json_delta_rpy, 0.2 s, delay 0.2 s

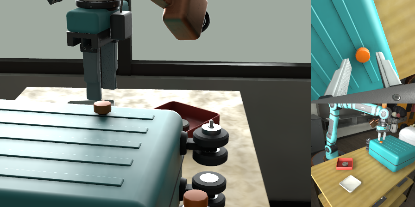R 762 117 215, 0 0 -100, -38 -92 0, 42. Camera 717 856 463, -4 -94 -35, -100 5 0

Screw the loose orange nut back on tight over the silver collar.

{"arm": {"position": {"x": 0.6, "y": -0.2, "z": -7.1}}}
